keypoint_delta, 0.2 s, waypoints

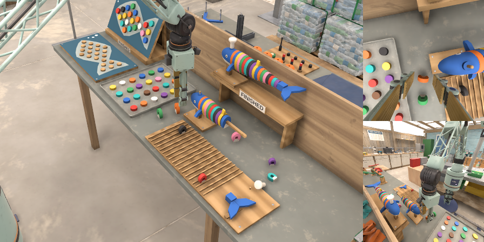R -4 952 1327, 0 100 0, 30 0 -96, 60. Base. Camera 1027, 0 63 77, 100 0 0

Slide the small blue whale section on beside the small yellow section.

R504529497493499503495503504 B500500500
